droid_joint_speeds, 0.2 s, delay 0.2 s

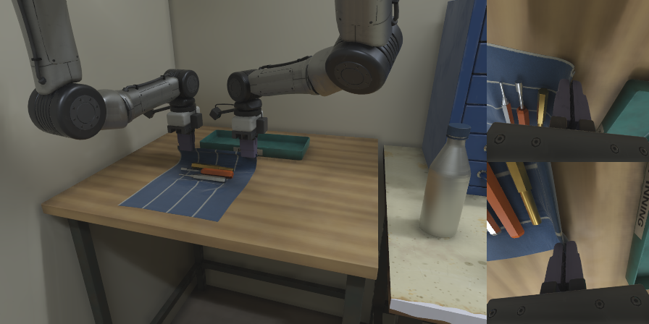R joints 38 4 -82 73 39 -79 -28, 398 61 51, 0 0 -100, 99 15 0, 2. L joints -4 1 0 99 1 -94 99, 370 244 51, 0 0 -100, 99 15 0, 2. Torso joints 546. Base. Camera -336 -348 372, 80 46 -38, 49 -87 -3

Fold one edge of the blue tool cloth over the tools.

[-0.24, 0.14, -0.15, 0.34, -0.24, -0.03, 0.27, 1.00, -0.44, -0.02, -0.05, 0.24, 0.00, 0.20, 0.05, 1.00, 0.001, 0.000, 0.000, 0.00]
